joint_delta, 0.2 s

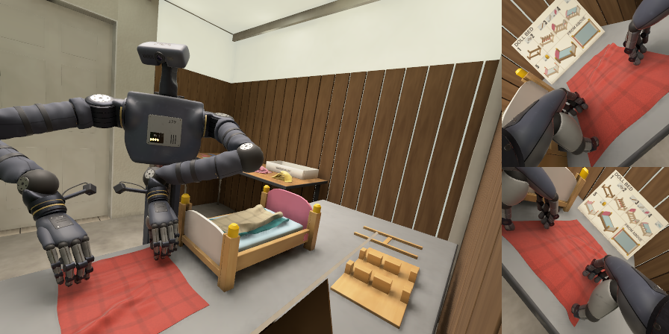R joints 62 56 -91 109 51 -30 22, 508 -152 20, 10 9 -99, 70 70 14, 58, tips 15 10 124, 21 83 125, 4 83 125, -13 84 122, -28 86 109. L joints 76 11 -115 114 30 -101 129, 430 14 20, 13 4 -99, -95 -29 -14, 58, tips 15 -10 124, 21 -83 125, 4 -83 125, -13 -83 122, -28 -85 109. Torso joints 669. Base. Camera 1072 52 390, -94 31 -16, 29 95 13

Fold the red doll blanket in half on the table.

R513505500510515488495506t501495500i500500500m500500500r500500500l500500500 L516501506511519499501505t502506500i500500500m500501500r500501500l500500500 B500500500
